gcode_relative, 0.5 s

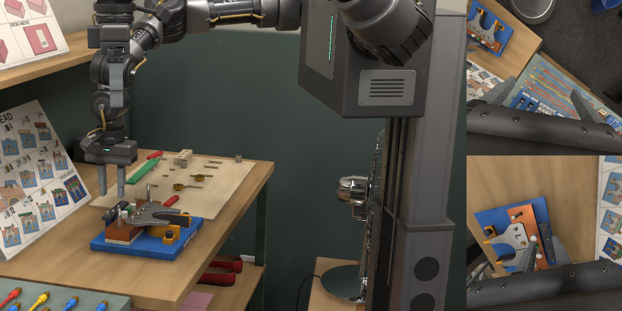R 583 -88 118, 0 -2 -100, 92 -39 0, 32. L 572 274 421, 0 0 -100, 0 100 0, 110. Base. Camera 580 1498 665, -17 -95 -28, -99 16 3

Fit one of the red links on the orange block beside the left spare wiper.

T1 G91 G1 X-77.9 Y-99.8 Z3.8 A0.5 B-0.6 C-2.5 S35.3
